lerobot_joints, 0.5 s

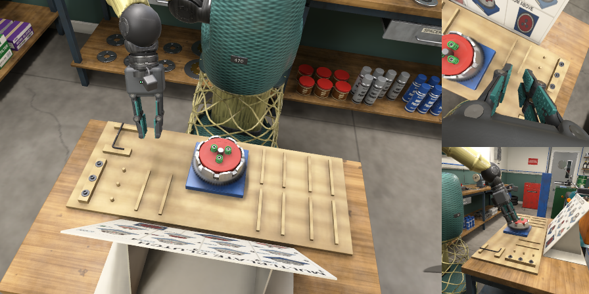R joints 158 30 29 122 -61 -37 -136, 681 -137 152, 42 17 -89, 27 -96 -6, 24. Torso joints 471. Camera 1171 104 752, -62 -8 -78, -23 97 8
{"j1.pos": 158.4, "j2.pos": 30.4, "j3.pos": 29.5, "j4.pos": 121.6, "j5.pos": -61.2, "j6.pos": -36.7, "j7.pos": -136.1, "grip.pos": 22, "t1.pos": 471.0}

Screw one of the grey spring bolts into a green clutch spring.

{"j1.pos": 149.3, "j2.pos": 33.6, "j3.pos": 26.3, "j4.pos": 109.2, "j5.pos": -49.0, "j6.pos": -58.7, "j7.pos": -148.7, "grip.pos": 22, "t1.pos": 471.0}
